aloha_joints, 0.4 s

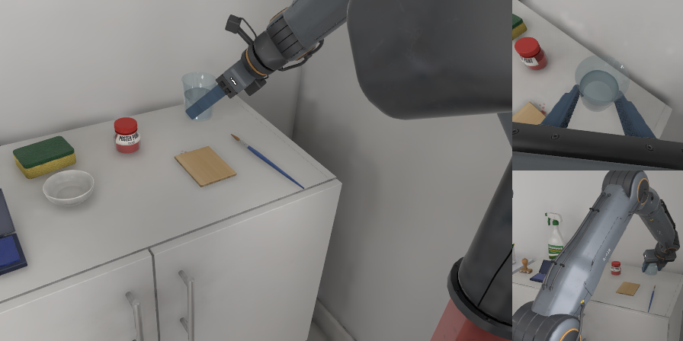R joints -34 46 84 64 31 85, 665 566 856, 15 67 -73, 98 -22 1, 66. Torso joints 554. Camera -231 296 1367, 80 12 -59, 20 -98 7
[-0.602, 0.805, 1.472, 1.115, 0.541, 1.491, 0.51, 0.554]

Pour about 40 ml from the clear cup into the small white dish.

[-0.633, 0.724, 1.443, 0.958, 0.750, 1.504, 0.49, 0.554]
